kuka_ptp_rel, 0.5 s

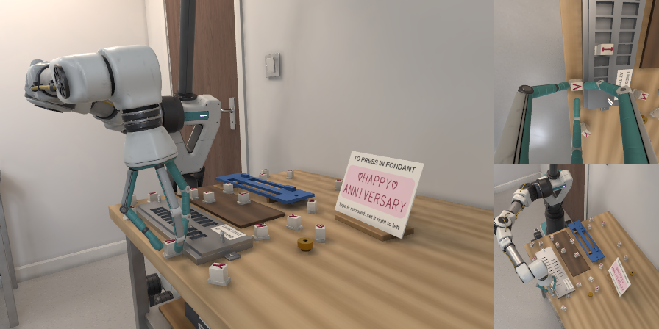R joints 127 43 -118 55 -63 86 128, 748 -321 29, 0 14 -99, 50 86 12, 34, tips 0 -23 199, 20 12 199, -20 13 199. Torso joints 145. Camera 1302 -502 268, -84 52 -19, 53 85 -4

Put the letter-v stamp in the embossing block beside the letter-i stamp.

GRIP(0.0)
SET_thumb({thumb_x 0.0, thumb_y 18.1, thumb_z -5.4})
SET_index({index_x -21.7, index_y -12.5, index_z -7.6})
SET_middle({middle_x 20.8, middle_y -12.2, middle_z -7.6})
